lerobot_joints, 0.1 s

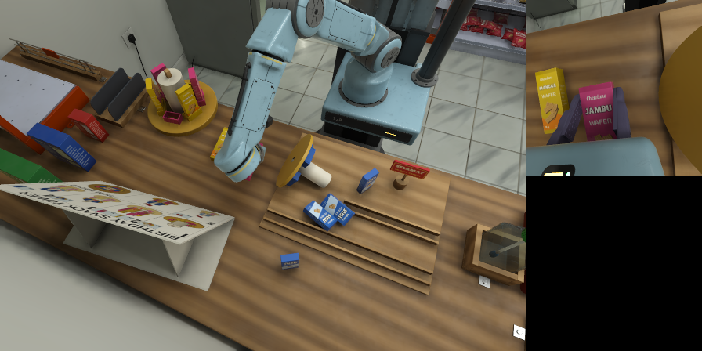R joints 33 46 22 88 -61 109 -40, 481 -200 898, -64 -6 -77, -7 100 -2, 43. Torso joints 457. Base. Camera 887 39 1604, -42 -25 -87, -40 92 -7
{"j1.pos": 32.7, "j2.pos": 46.0, "j3.pos": 22.0, "j4.pos": 87.9, "j5.pos": -61.2, "j6.pos": 109.2, "j7.pos": -40.4, "grip.pos": 59, "t1.pos": 457.2, "forward.pos": 0.0, "left.pos": 0.0, "turn_left.pos": 0.0}

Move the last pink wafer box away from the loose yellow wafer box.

{"j1.pos": 33.4, "j2.pos": 47.5, "j3.pos": 23.3, "j4.pos": 88.7, "j5.pos": -60.7, "j6.pos": 107.0, "j7.pos": -37.2, "grip.pos": 46, "t1.pos": 457.0, "forward.pos": 0.0, "left.pos": 0.1, "turn_left.pos": 0.0}
